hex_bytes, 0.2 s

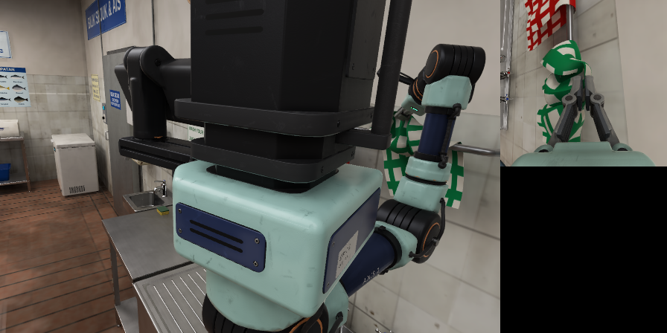R 385 61 778, 12 44 89, 49 -81 33, 3. Base. Camera 985, 1 27 96, 100 -4 0

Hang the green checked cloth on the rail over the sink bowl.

7766E589982B83185AF09800800800
